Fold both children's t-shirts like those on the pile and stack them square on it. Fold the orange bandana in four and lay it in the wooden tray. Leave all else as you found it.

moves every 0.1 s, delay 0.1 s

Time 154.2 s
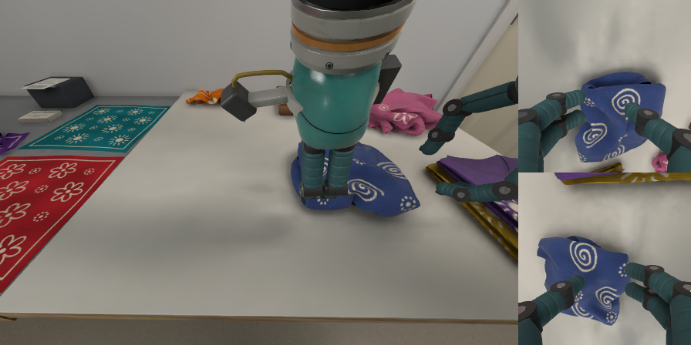C542 R560538294487593534505535407041t500470646i512529647m488529647e633475239 L519539294514593534499466594040t500529646i512472647m488472647e439467288 E500542

R499503496501500500500i500499500m500499500 L502503496501499500500
R498505492502501500500t500501500 L505505493502499500500t500499500i500501500m500501500
R497506491502502500500t500505499i500497499m500497499 L506506493503499501500e511501499
R496506492502502500500t500501500i500499500m500499500 L506507494503499501500e512501499
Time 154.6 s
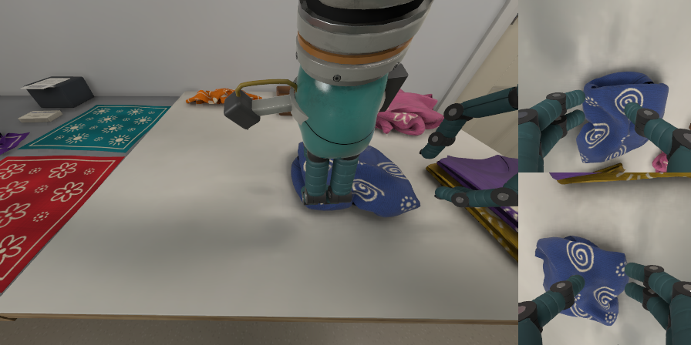C542 R560539292487593536504536407041t500471646i512528647m488528647e634476238 L520540293514593535498465594040t500529646i512472647m488472647e440468288 E500542

R496506492503502500500t500504499i500497499m500497499 L506507494503499500500t500496499i500504499m500503499
R497508492503502500500t500501500i500498500m500498500 L505509493503499500500t500499500i500501500m500501500
R496508493503502500500t500504499i500497500 L506508494503499500500t500495499i500504499m500503499
R496510494504503500500t500501501m500498501 L507509495504499501500t500498500i500502500m500502500
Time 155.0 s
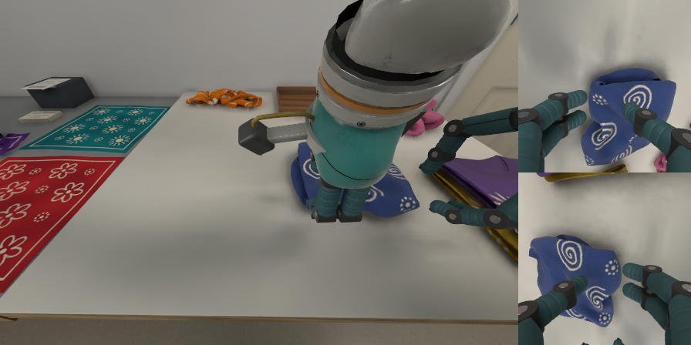C542 R558542289488591540501540408035t500474645i512526646m488526646e633480237 L522543290513591540497460592036t500527645i512475647m488474646e446470288 E500542

R495510496504502500500t500504500i500498500m500498500e497526493 L506510497504499501500t500496499i500504499m500503500
R497510497504503500500t500508498i500494499m500493499e495538486 L504510498504499501500t500491498i500508498m500508499
R499510499503503500500t500499500i500499500m500499500e496531487 L503510500503499500500t500499500i500502500m500501500
R499510501t500497500 L502510501502499500500t500494499i500505499m500504499
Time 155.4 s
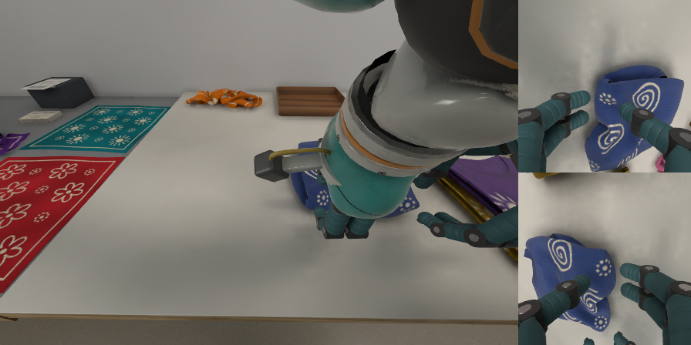C542 R557547287490589545498545411028t500478645i512523646m488523646e632491233 L525548289511589545496455589027t500522644i512478646m488477646e451473287 E500542

R499509504501500500500 L501509504t500504502i500497501m500498501
R499510506t500498501 L501509506i500497501
R499509508 L501508508
R499508509 L501507509t500502500
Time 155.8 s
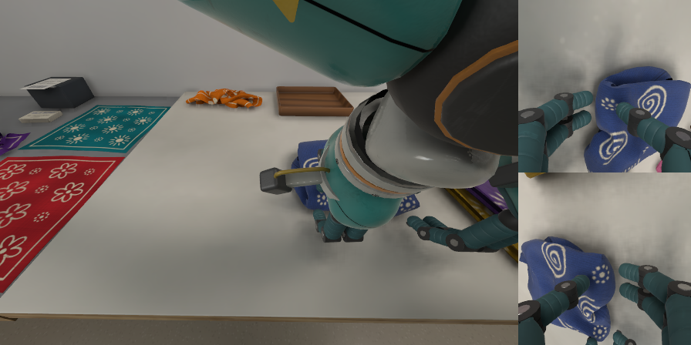C542 R556551288491588547497547412030t500476645i512523646m488523646e631497232 L525552290510588547495454588026t500522645i512479646m488478646e452476287 E500542

R500507509 L500506510
R500506509 L500505509
R500505509 L500504509
R500505508 L500504508
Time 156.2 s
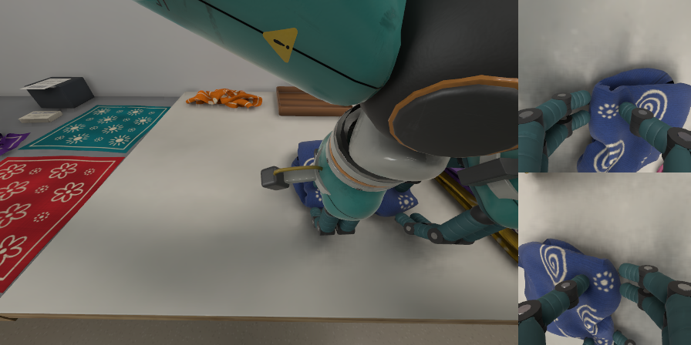C542 R556554292491588547497547412031t500475646i512523646m488523646e629499233 L526554294511588547495454589029t500524645i512478647m488478647e452477286 E500542

R500503505 L500503505
R500501502
hold
hold
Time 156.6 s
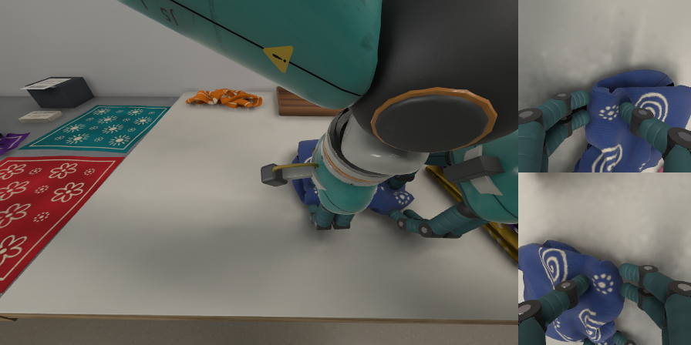C542 R556556294491588547497547412030t500476646i512523646m488523646e628500234 L526556296511588547495454589029t500523645i512478647m488478647e451478286 E500542

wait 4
Rt500501500m500499500 Li500501500m500501500
Rt500504499i500499500m500498500 Lt500497499i500503499m500502499
Rt500509497i500495499m500494498 Lt500492498i500506498m500506498
Rt500513495i500490497m500490497 Lt500488496i500509497m500509497
Rt500510497i500492498 Lt500490497i500508498m500508498
Rt500511496i500490497m500491497 Lt500488496i500510498m500510498
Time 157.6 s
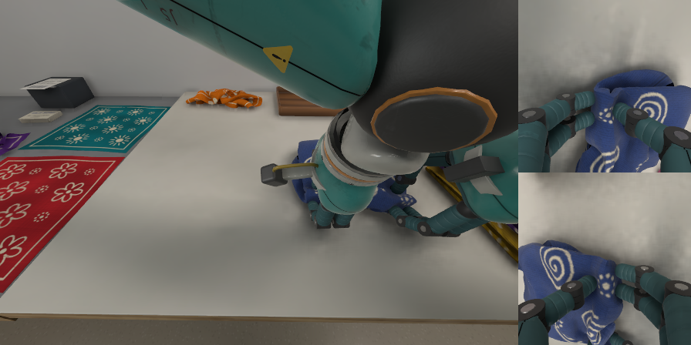C542 R556556294491588547497547412014t500485642i512517645m488516645e628500234 L526556296511588547495454589014t500515643i512484645m488484644e451478286 E500542

R500501501t500507498i500494499m500494499 L500500501t500493498i500507499m500506499
Rt500507498i500493499m500494499 Lt500493498i500507498m500507498
Rt500505499i500495499 L500501500t500497500i500504499m500504500
Rt500507498i500494498m500494499 L500501500t500499501i500503500m500502501
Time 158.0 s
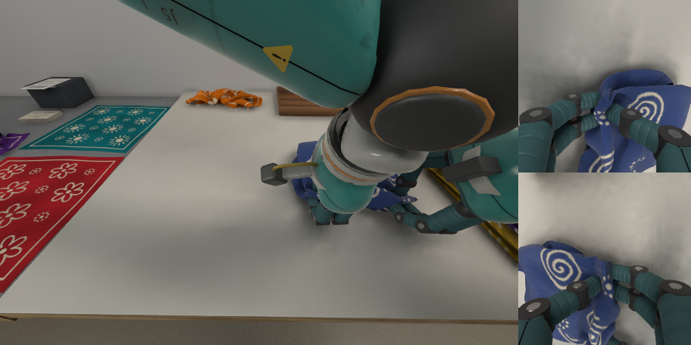C542 R556556295491588547497547412005t500490642i512513644m488512644e628500234 L526556297511588547495454589003t500509641i512489644m488490644e451478286 E500542

Ri500493498 Li500502500
Rt500510496i500491497m500492497 Lt500497499i500504499m500503499
R500501500t500512495i500489497m500490497 Lt500494498i500506498m500506498
Rt500516493i500487495m500487495 Lt500492497i500508498m500507498
Rt500519490i500484493m500484493 L500501501t500487494i500511496m500511496
Rt500521489i500483492m500483492 Lt500483492i500515494m500513494
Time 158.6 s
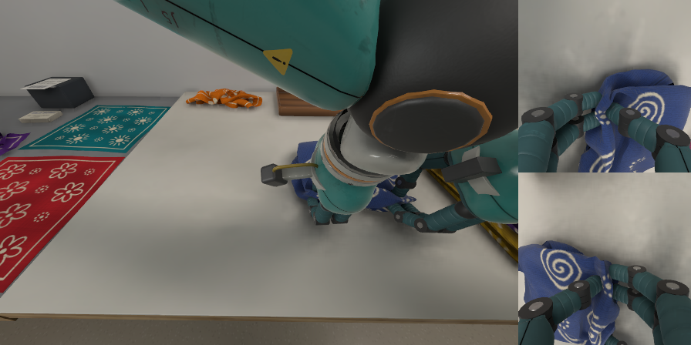C542 R556556295491588547497547412004t500491643i512512645m488511645e628500234 L526556297511588547495454589001t500509643i512490645m488491645e451478286 E500542

Rt500521488i500482492m500482492 Lt500481490i500517493m500516493
R500501501 Lt500481489i500518492m500516492
Lt500480489i500519491m500517492
Rt500521488 L500501500t500480488
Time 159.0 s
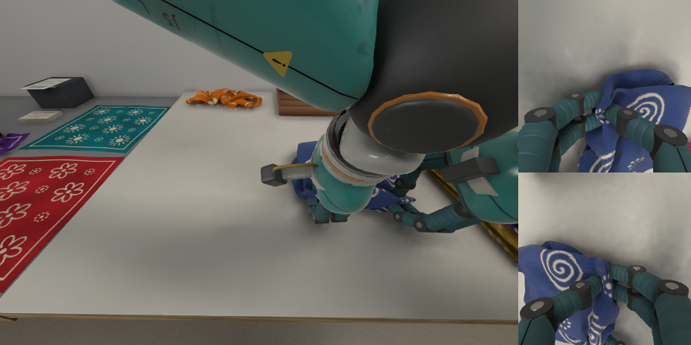C542 R556556295491588547497547412003t500491643i512511645m488511645e628500234 L526556297511588547495454589000t500507642i512491645m488493645e451478286 E500542

hold
Lt500480488i500519491
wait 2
R500496502499500500500 L500496502
R500492504498500500500 L499492504499501500500e498490502
R501489506498500500500 L498489506497501500500
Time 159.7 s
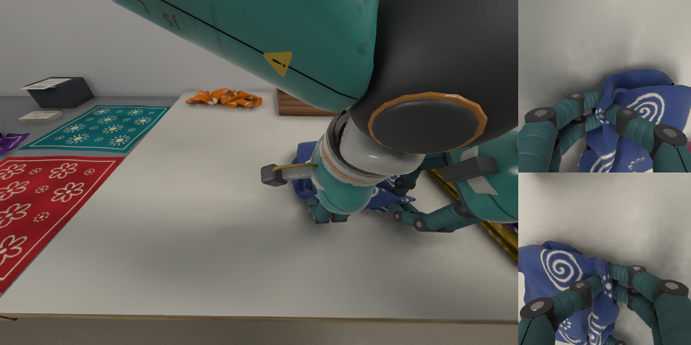C542 R556555295490588546497546411003t500491643i512511645m488511645e628499235 L526555297511588546495454589000t500507642i512491645m488493645e451476287 E500542

R502487507497500500500 L498487506497501501500
R502485508497500500500 L499485507497501501500
R501484508497500500500 L499484507497501500500
R501485508497500500500m500481492 L498485507497501500500
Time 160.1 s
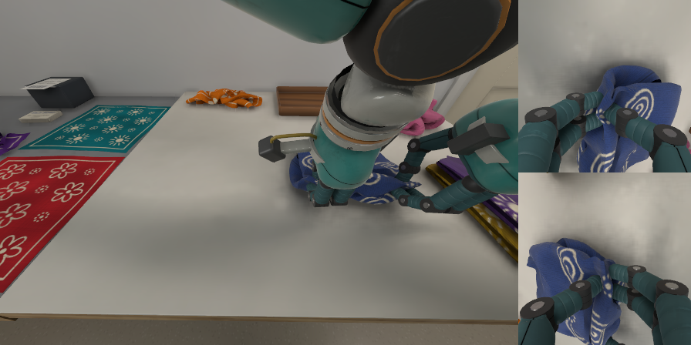C542 R557550298490590543497543410003t500491643i512512645m488511645e628496238 L525550299511590543497458590000t500507642i512491646m488493645e449473287 E500542

R501486507497500500500 L498486506497501501500
R501489506497500500500i500481491 L498488506497501501500
R501491505498500500500m500481491 L499491504498501500500
R501494503 L500495502
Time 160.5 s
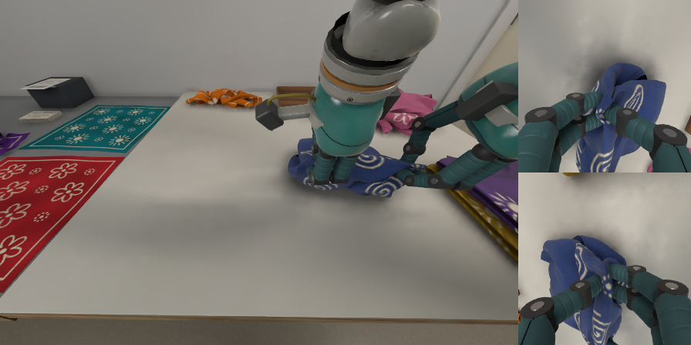C542 R557544301490592539496538408003t500491643i512511645m488511646e628492242 L524544302510592538499462592000t500507642i512491646m488493645e447468288 E500542

hold
hold
Lm500517491
hold
R500495503498500500500 L499494504499500500500
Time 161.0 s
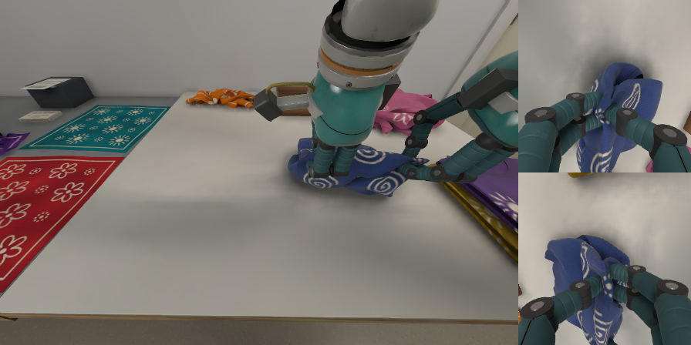C542 R557542302490592538496538407003t500491643i512511645m488511646e628491242 L524543303511592538499462593000t500507642i512491646m488493645e446468288 E500542

R500485509497500500500 L499484509497500500500
R500476514496499500500 L499476514496500500500
R500471516495499499500 L499472516495500500500
R500466517495500499500 L500466517494500500500
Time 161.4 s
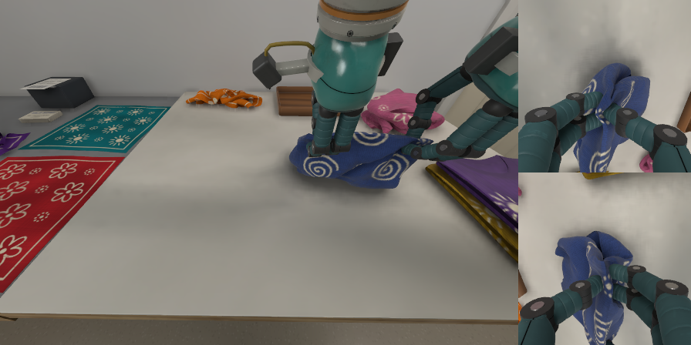C542 R558535306490594533497533406003t500491643i512511645m488511646e627488246 L524535307511594533500467594000t500507642i512491646m488493645e445464288 E500542

R500462517494500500500 L499461518494500500500
R500458516494500500500 L499457516494500500500
R500455514495500500500 L499455514495500500500t500480488
R500453512496500500500 L500454513496500500500
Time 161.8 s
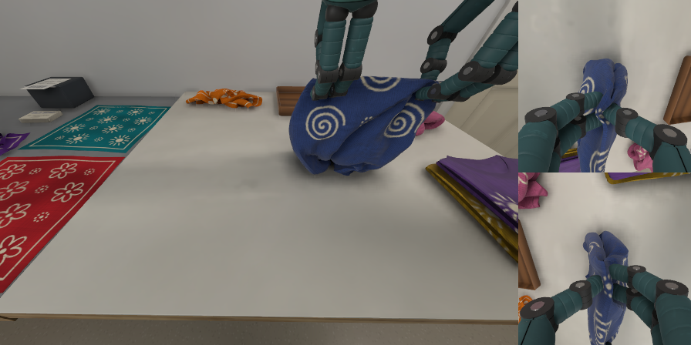C542 R558517313490596525497525403003t500491643i512511645m488511646e622481255 L524517314511596524500475597000t500507642i512491646m488493645e443456288 E500542

R500455510496499500500 L500455511497500500500
R500459509497499500500e491475513 L500458508497500500500
R501463507498500500500e494470508 L500462506
R501467504498500499500e495472505 L500467504498500500500
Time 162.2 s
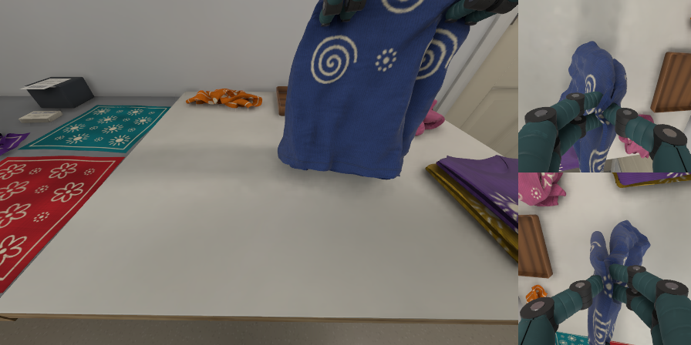C542 R557498317490598520498520402003t500491643i512511645m488511646e618470262 L524498318511598519500481598000t500507642i512491646m488493645e445447287 E500542

R501471502498500500500e495476504 L500471502
R500481502e497484502 L500481501499500500500
hold
L500499501
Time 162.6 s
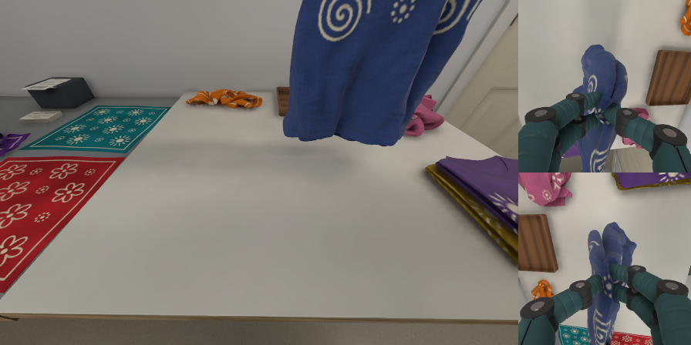C542 R558488318490598517498517402003t500491643i512511645m488511646e616460264 L524488319511598517500482598000t500507642i512491646m488493645e447441285 E500542

hold
hold
E496498
E477487
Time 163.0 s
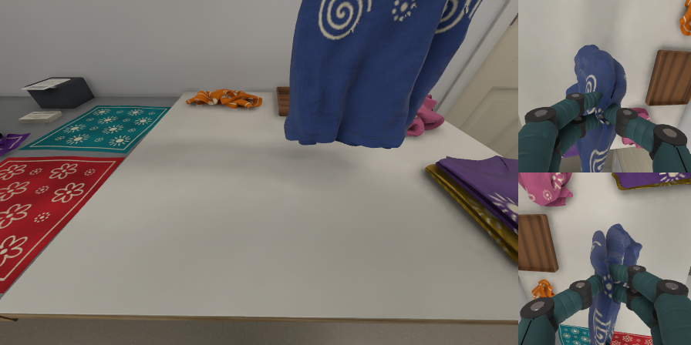C542 R558488318490598518498517402003t500491643i512511645m488511646e616460264 L524488319511598517500482598000t500507642i512491646m488493645e447441285 E500542

E446469
E417453
E402445
E409449
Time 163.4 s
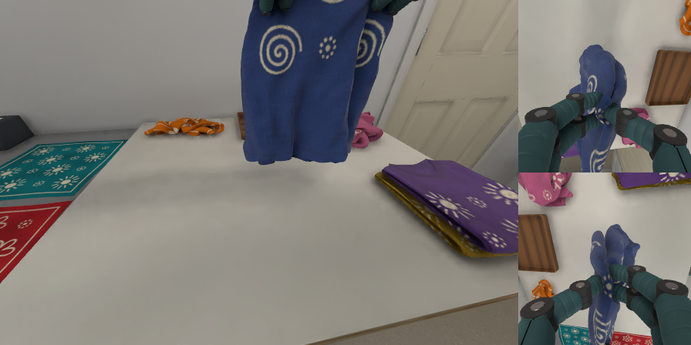C534 R534491328486598515521517404003t500491643i512511645m488511646e604463289 L501491321506598520477482596000t500507642i512491646m488493645e435444269 E486534

E436463
hold
hold
hold
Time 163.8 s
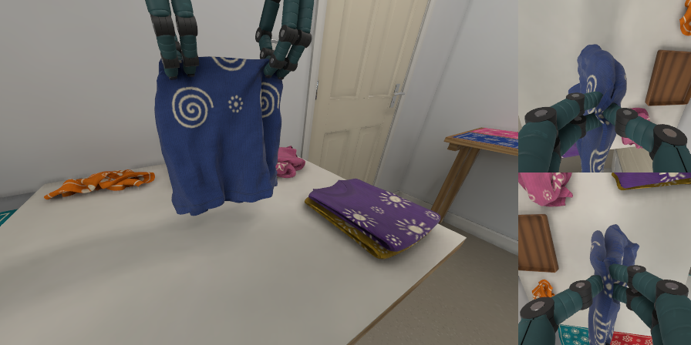C525 R506495333482598510546517413003t500491643i512511645m488511646e584467314 L476495317501598521452482586000t500507642i512491646m488493645e426448250 E470525

hold
hold
hold
hold
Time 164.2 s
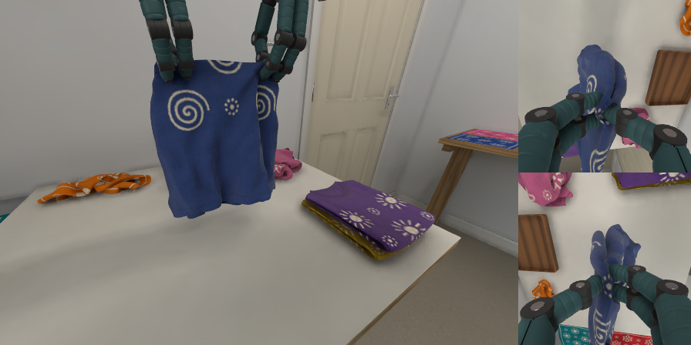C525 R505495333482598510547517414003t500491643i512511645m488511646e583467315 L475495317501598521451482585000t500507642i512491646m488493645e425448249 E470525

hold
hold
hold
hold
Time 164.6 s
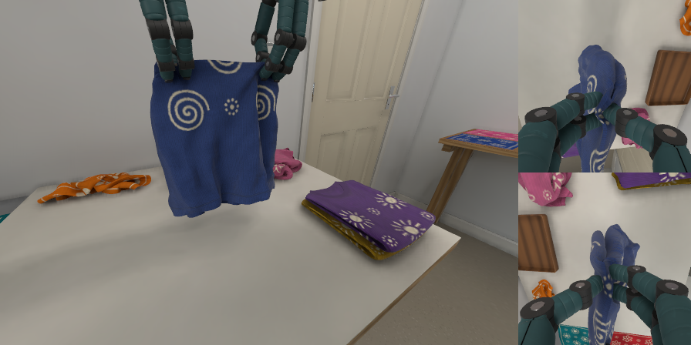C525 R505495333482598510547517414003t500491643i512511645m488511646e583467315 L475495317501598521451482585000t500507642i512491646m488493645e425448249 E470525

hold
hold
hold
B499498500
B498494500
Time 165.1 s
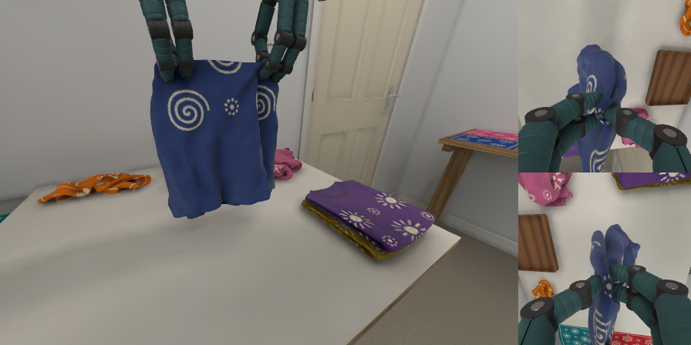C525 R505495333482598510547517414003t500491643i512511645m488511646e583467315 L475495317501598521451482585000t500507642i512491646m488493645e426448249 E470525

B496490500
B495486500
R502500500 B494482499
B492479499
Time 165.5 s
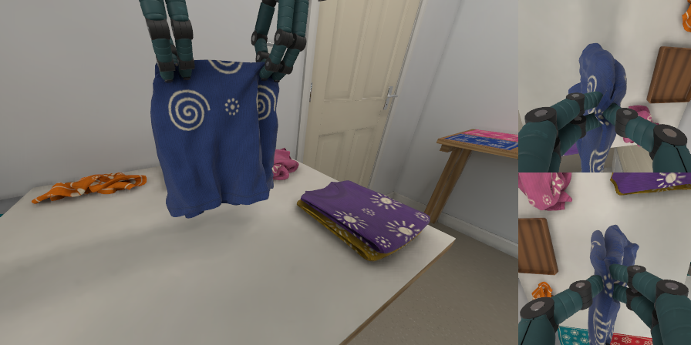C525 R505495333482598510547517413003t500491643i512511645m488511646e583467315 L475495317501598521451482585000t500507642i512491646m488493645e426448249 E470525

B491476499
B490473500
R501499500 B489471500
B489469499
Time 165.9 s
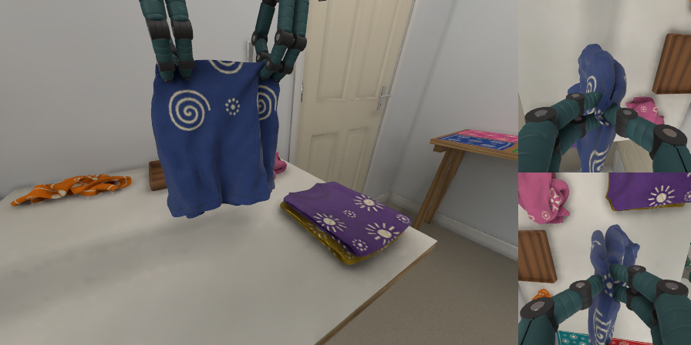C525 R505495333482598510547517414003t500491643i512511645m488511646e583467315 L475495317501598521451482585000t500507642i512491646m488493645e426448249 E470525

B488467499
B487465499
B487464499
B487463499
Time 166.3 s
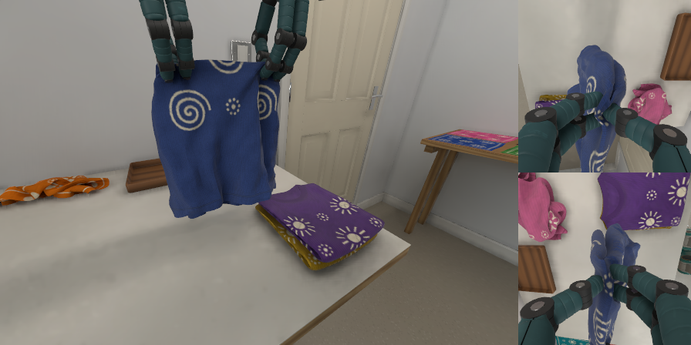C525 R505495333482598510547517413003t500491643i512511645m488511646e583467315 L475495317501598521451482585000t500507642i512491646m488493645e426448249 E470525

B486462499
B486462499
B486463499
B486463500
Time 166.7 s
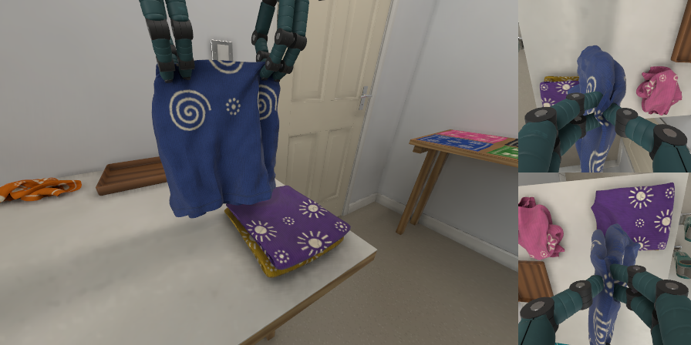C525 R505495333482598510547517413003t500491643i512511645m488511646e583467315 L475495317501598521451482585000t500507642i512491646m488493645e425448249 E470525

B487464500
B488466499
B488468499
B489470499
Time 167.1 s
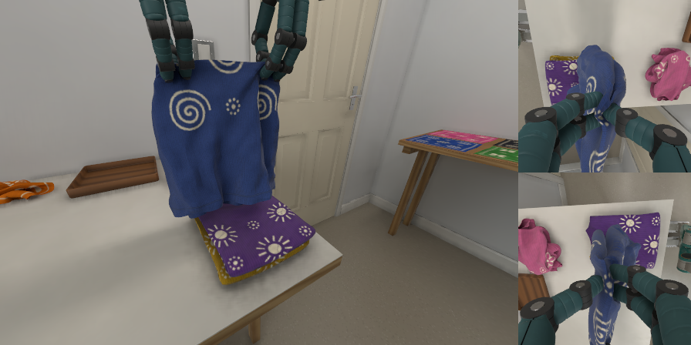C525 R505495333482598510547517414003t500491643i512511645m488511646e585467315 L475495317501598521451482585000t500507642i512491646m488493645e427448249 E470525

B490472499
B491475499
B492478500
B493481500
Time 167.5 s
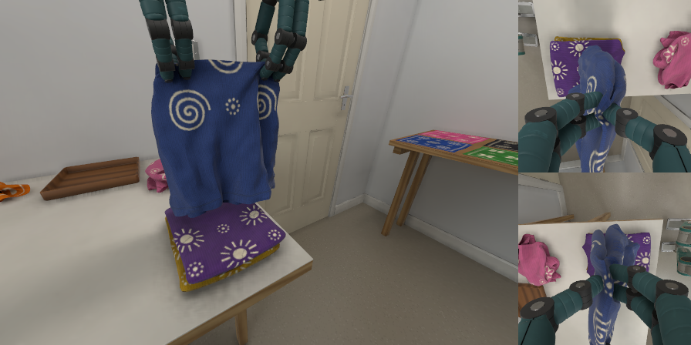C525 R505495333482598510547518414003t500491643i512511645m488511646e583467315 L475495317501598521451482585000t500507642i512491646m488493645e425448249 E470525

B494484500
B495488500
B497492500
B499496499
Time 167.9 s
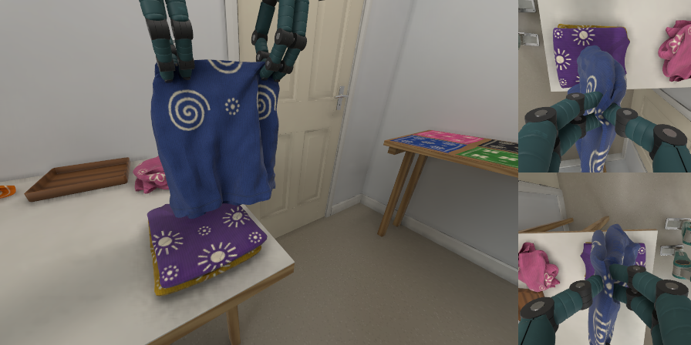C525 R505495333482598510547517414003t500491643i512511645m488511646e583467315 L475495317501598521451482585000t500507642i512491646m488493645e425448249 E470525

hold
hold
hold
hold
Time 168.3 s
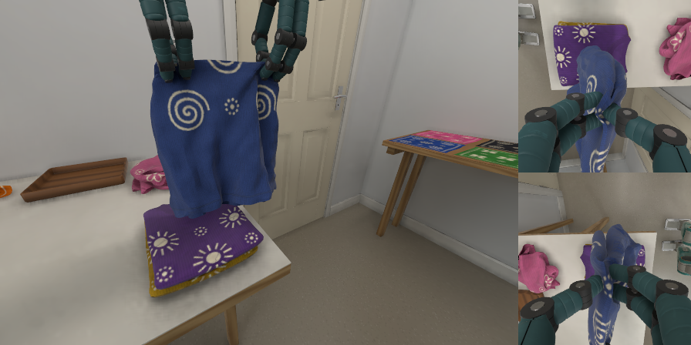C525 R505495333482598510547517414003t500491643i512511645m488511646e583467315 L475495317501598521451482585000t500507642i512491646m488493645e426448249 E470525

hold
hold
hold
hold
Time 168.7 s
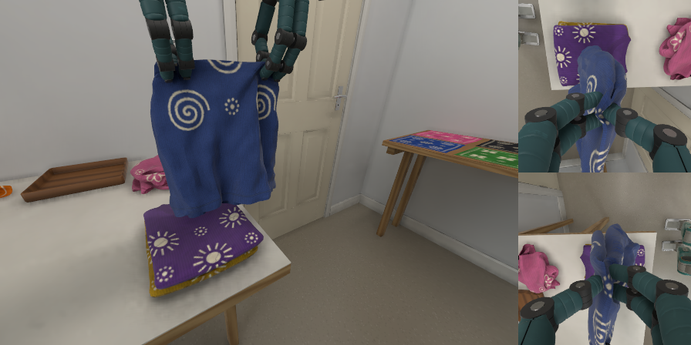C525 R505495333482598510547517414003t500491643i512511645m488511646e583467315 L475495317501598521451482585000t500507642i512491646m488493645e425448249 E470525

R495499504 L495499504
R489500508501500501500 L489500508501500500500
R485501510 L484501510
R483501511 L482501511501500501500
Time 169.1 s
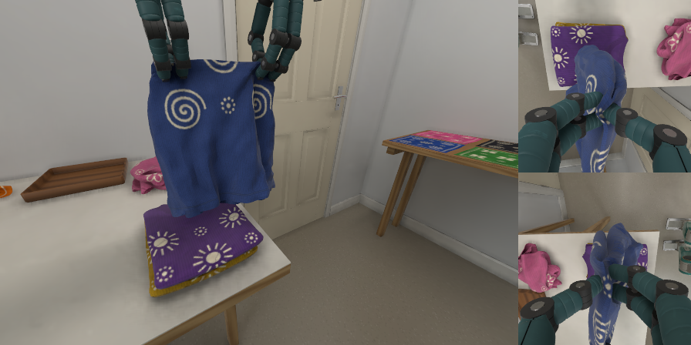C525 R502495335482598511547518414003t500491643i512511645m488511646e579467316 L472495319501598521451482585000t500507642i512491646m488493645e425449249 E470525

R481501513501500501500 L480501512
R479502515 L479502514502499501500
R477502516502500501500 L477502516
R475501517 L475501517
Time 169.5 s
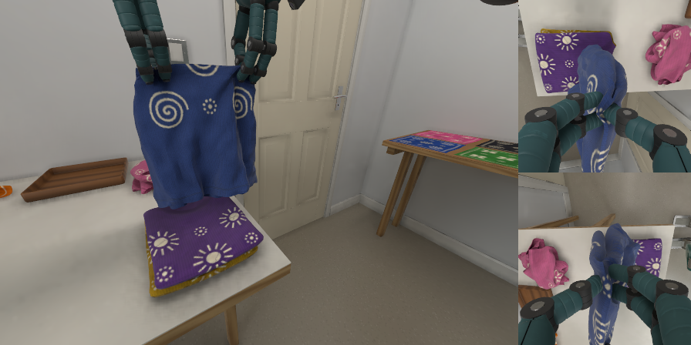C525 R494496341481597511547519414003t500491643i512511645m488511646e572468317 L464496324500597523451480585000t500507642i512491646m488493645e424450249 E470525

R475502518501500501500 L474501517502500501500
R475502518502500502500 L475502516
R477502516 L476502515502500501500
R479501515 L478501515
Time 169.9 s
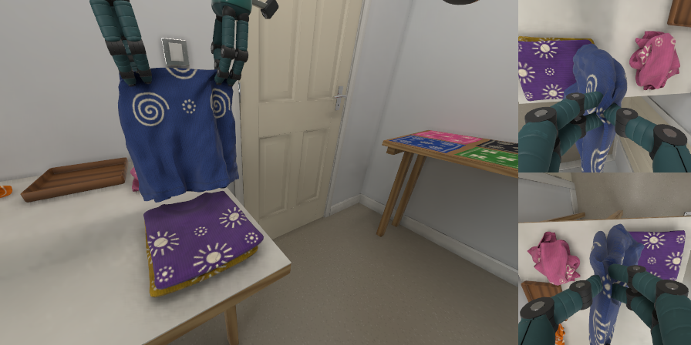C525 R483497348479597513547522414003t500491643i512511645m488511646e561467318 L454496332499597525451478584000t500507642i512491646m488493645e425451250 E470525

R481501514501499501500 L480501513
R483501512502499501500 L483501511501500500500
R485501510 L484501510502499501500
R487500509501500501500 L487500509
